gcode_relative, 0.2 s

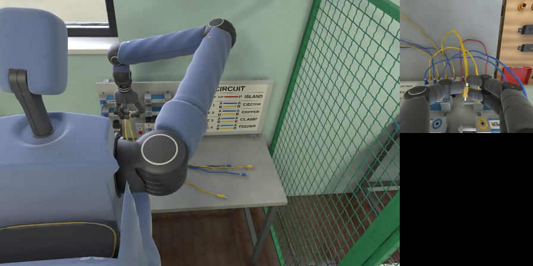R 752 -82 323, 12 -2 -99, 10 100 -1, 3, tips 0 -15 159, 15 9 161, -15 13 161. Base. Camera -428 -253 1289, 73 -11 -68, -11 -99 5

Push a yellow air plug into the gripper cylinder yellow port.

G91 G1 X19.8 Y29.8 Z4.7 A-0.2 B0.3 C5.4 S0.0
M100 (thumb) 0.0 1.0 -0.4
M100 (middle) 0.0 -1.0 -1.0
